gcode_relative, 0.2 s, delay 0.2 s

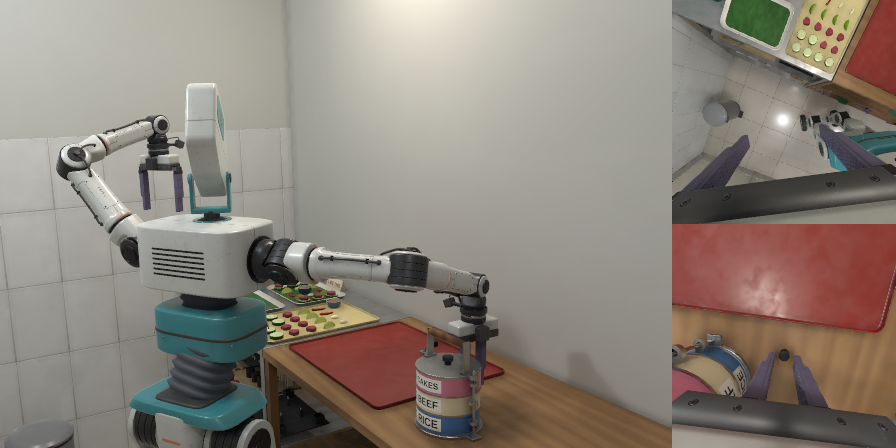R 339 -609 867, 0 1 -100, 85 -53 0, 34. L 299 395 1285, 0 0 -100, 0 -100 0, 128. Base. Camera -1226 -1109 1568, 86 49 -17, 49 -87 -3

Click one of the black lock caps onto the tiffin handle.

T1 G91 G1 X0.0 Y-0.1 Z-7.8
